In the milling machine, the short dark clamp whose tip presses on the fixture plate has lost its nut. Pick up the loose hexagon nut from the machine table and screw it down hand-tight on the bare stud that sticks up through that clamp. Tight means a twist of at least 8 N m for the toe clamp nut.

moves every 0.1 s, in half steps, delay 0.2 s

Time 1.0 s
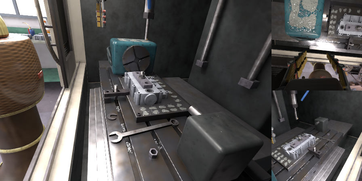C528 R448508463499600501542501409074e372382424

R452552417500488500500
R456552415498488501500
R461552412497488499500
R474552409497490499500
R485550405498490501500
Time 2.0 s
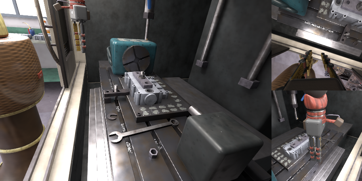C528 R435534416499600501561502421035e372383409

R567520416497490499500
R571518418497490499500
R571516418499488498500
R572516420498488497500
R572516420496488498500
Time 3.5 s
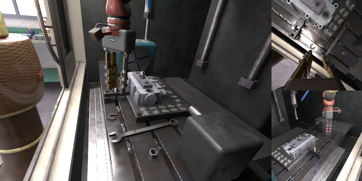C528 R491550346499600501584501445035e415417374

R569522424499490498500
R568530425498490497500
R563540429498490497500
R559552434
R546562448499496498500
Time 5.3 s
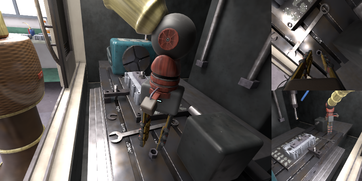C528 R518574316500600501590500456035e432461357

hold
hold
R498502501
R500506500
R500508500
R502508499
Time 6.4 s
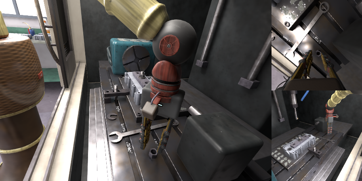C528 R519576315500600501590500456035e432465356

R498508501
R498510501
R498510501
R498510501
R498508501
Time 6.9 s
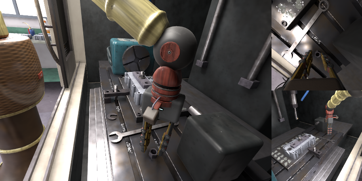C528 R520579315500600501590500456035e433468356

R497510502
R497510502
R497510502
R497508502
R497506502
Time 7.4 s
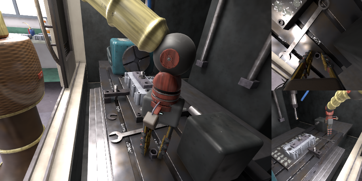C528 R520582315500600501590500456035e433471356

R497506502
R497506502
R497506502
R497500502
hold
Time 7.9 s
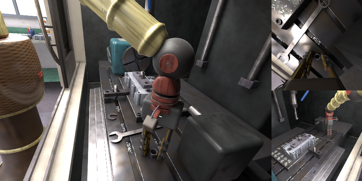C528 R520584315500600501590500456035e433472356

hold
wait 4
R497496499
R499494498497498499465
R499494498
R497498499500500500500
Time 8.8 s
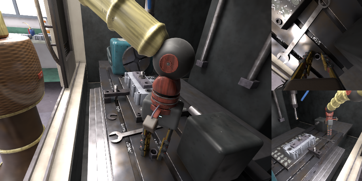C528 R520583315500600501590500456035e433472356

hold
R497500502
hold
hold
hold
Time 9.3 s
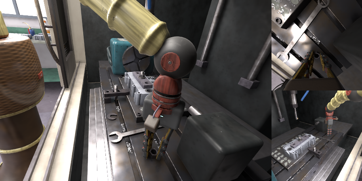C528 R521583314500600500590500457024e433473356

R497494502
R497472502
R495446503
R492418507500492500500
R482406517500482500500
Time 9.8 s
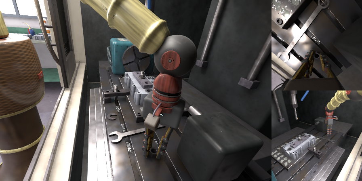C528 R521581314500600500590500457023e433470356

R467416539500470500500
R451438563501460502500
R439470579501456502500
R435488583501456502500
R431500585501454502500
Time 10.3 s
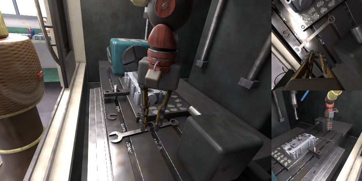C528 R513559324501600500598499481023e426439363

R433500584501454502500
R433500584501456502500
R434500586501456502500
R434498586501456502500
R435498588501456502500
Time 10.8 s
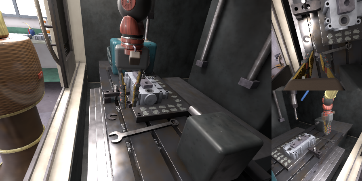C528 R497559345501600500598499519023e420425373

R444498592501454502500
R453498596501454502500
R464494599501456502500
R472494601501458502500
R483492591500462500500
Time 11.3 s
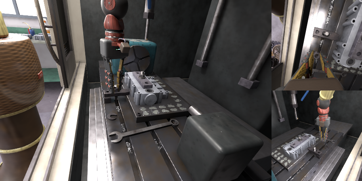C528 R482558370500600500582500558023e413414386

R487494574502468499500
R491496556503476501500
R494496538503484501500
R496498521500492500500
R497500506500498500500
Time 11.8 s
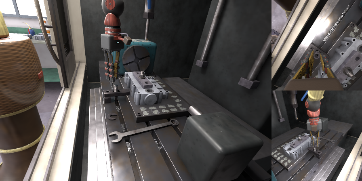C528 R478556393500600500557500582023e410409398

hold
hold
hold
hold
hold
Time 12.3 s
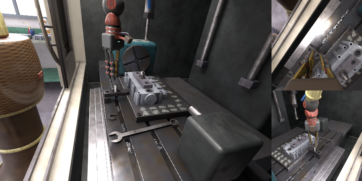C528 R478556394500600500556500583023e410409399

hold
hold
R497502499
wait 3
R503504494
R509508488
R513512486
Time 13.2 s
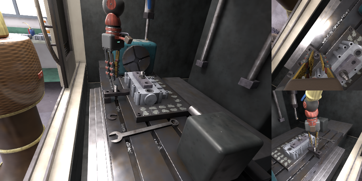C528 R478556394500600500556500583023e410410398

R513512486
R509514488
R505516493
R502514496
R500512500
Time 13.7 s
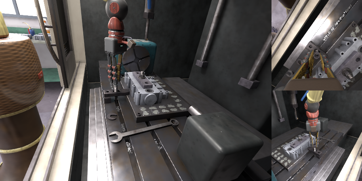C528 R481560390500600500556500583023e413413396

R498510501
R497508502
R497506502
R497504502
R498504501
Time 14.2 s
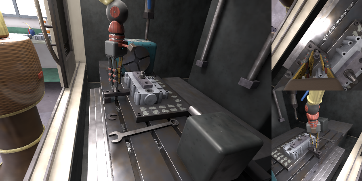C528 R482562390500600500556500583023e415415396

hold
R498506501
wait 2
R498506504
R497506506
R496506505
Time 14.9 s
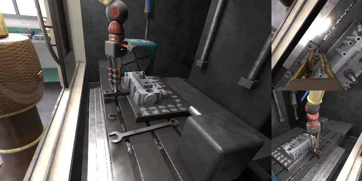C528 R482562390500600500556500583023e415415396

R496506500
R494502497
hold
hold
R497502499
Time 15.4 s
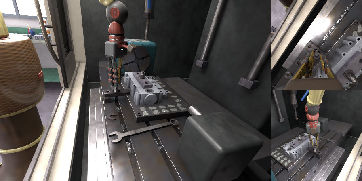C528 R482563390500600500556500583023e415415396

R498502501
R499502503
R500502500
R499502498
R497502495
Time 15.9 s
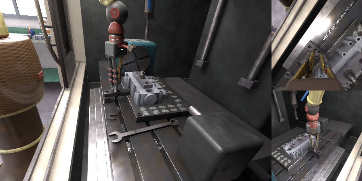C528 R482563390500600500556500583023e415415396

R496502493
R497502495
R499502498
R500502500
R501502502
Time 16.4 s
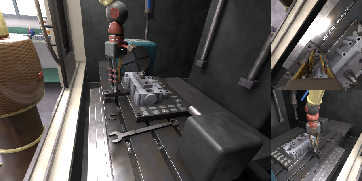C528 R482563390500600500556500583023e415415396

R500502500
R497502499
hold
hold
R496502498500548500500
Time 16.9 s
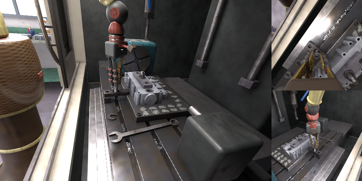C528 R482563390500600500556500583023e415415396

R496502498500598500500
R496504498500616500500
R496502498500616500500
R496502498500616500500
R496502498502618499500
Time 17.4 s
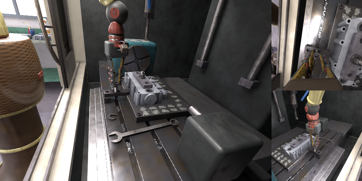C528 R482563390500600500595500530023e415415396

R496502498501618497500
R497502499499616498500
R497502499500616500500
R497502499501618497500
R497502499499618498500
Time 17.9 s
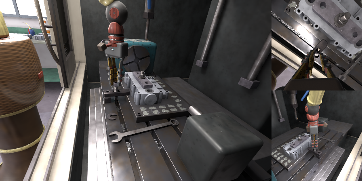C528 R481563390500600500571500430023e415415396

R499502498500616500500
R499502498499616498500
R499502498499616498500
R499502498501618497500
R499502498499618498500
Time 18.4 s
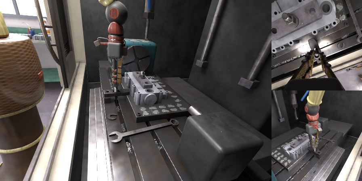C528 R481563391500600500481500402023e414415396

R499502498499616498500
R498502497501616497500
R500502496499616498500
R500502496499616498500
R498502497499618498500
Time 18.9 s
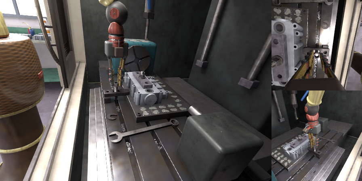C528 R481563391500600500404500472023e414415396

R498502497499618498500
R497502495499616498500
R497502495499608498500
R497498495499568498500
R496496498499526498500
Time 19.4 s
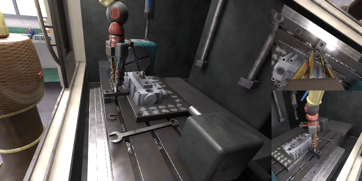C528 R482563391500600500431499572023e415416396

hold
hold
hold
R496494498
Re506492499
hold
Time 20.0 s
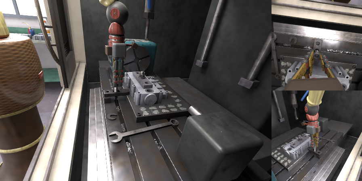C528 R482563391500600501457499590023e414416396

hold
R496498498499498498510
R496500498
hold
R496500498500492500500
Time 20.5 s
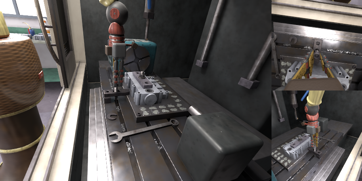C528 R482563391500600501456500590023e415415396

R499500498500450500500
R500500500498408501500
R498500501497388499500
R497500502499384498500
R497500502500384500500
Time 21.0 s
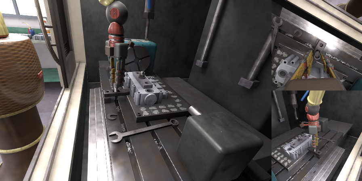C528 R482563390500600500421500561033e415415396

R498500501500384500500
R498502501500384500500
R497502499498384501500
R496500500498384501500
R497500502500384500500
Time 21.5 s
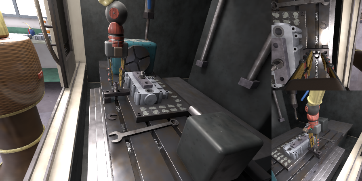C528 R481563390500600500409500458033e415415396

R498500501500384500500
R498502501498384501500
R498502501498384501500
R498500501500384500500
R498500501500384500500
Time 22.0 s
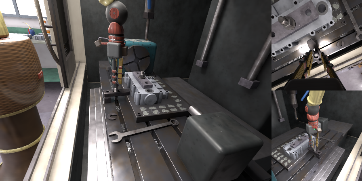C528 R481563390500600500506500400033e415415396

R497500502500384500500
R497500502500382500500
R498500501500384500500
R498502501500384500500
R498502501499384498500
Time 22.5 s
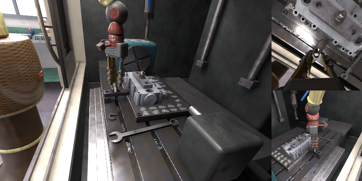C528 R481563390500600501587500450033e414415396

R497500502499384498500
R497500502498384501485
R497500502498384501500
R498502501500392500500
R497500499500432500500
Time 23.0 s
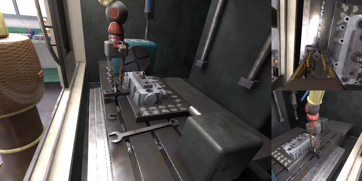C528 R481563390500600500578500563033e415415396

R497500499500476500500
hold
R495500499
R495500499500500500494
hold
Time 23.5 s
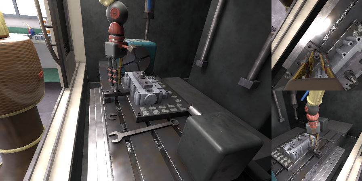C528 R482563390500600500555500583023e414415396

hold
R495500499500550500500
R495500499500598500500
R496500500500618500500
R496500500500618500500
R496500500500618500500
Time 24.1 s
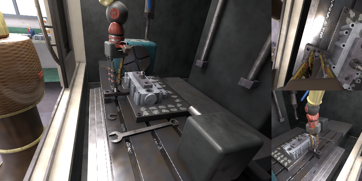C528 R482563390500600500586500551023e414415396

R497500499500618500500
R498500501499618498500
R498500501499616498500
R500500500501616497500
R500500500501616497500
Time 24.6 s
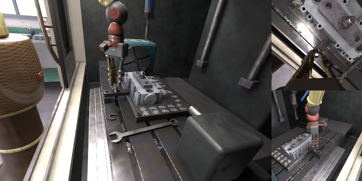C528 R481563390500600500584500446023e414416396

R500500500501618497500
R502500499499618498500
R501500497499616498500
R501500497501616497500
R501500497499616498500
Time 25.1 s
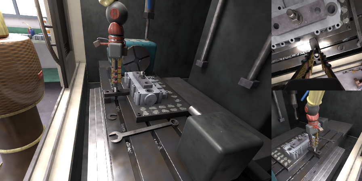C528 R481563391499600500481500402023e414416396

R501500497499616498500
R500500496499618498500
R500500496499618498500
R499500494499616498500
R499500494499616498500
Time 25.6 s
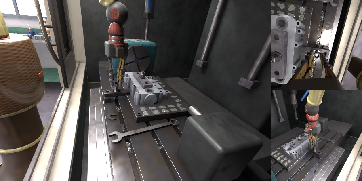C528 R481564391499600501404500472023e414416396

R499500494499616498500
R497500495499616498500
R497500495499618498500
R495500496497610499510
R495500496498568501500
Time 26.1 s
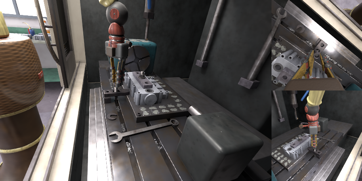C528 R482564391500600501423499564023e414416396

R495500496500524500500
hold
hold
hold
R498500501
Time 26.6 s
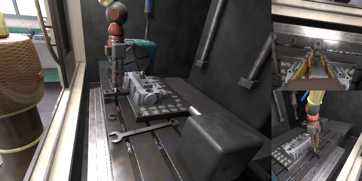C528 R481564390500600501456499590029e414416396

hold
R499500503499492498500
R498502504499452498500
R498502504498408501500
R498500504498388501500
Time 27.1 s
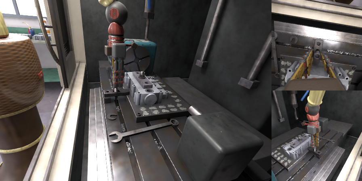C528 R482564390501600500443500582034e414416396

R499500503500384500500
R498500501500384500500
R497502499500384500500
R496500500500384500500
R497500502498384501500
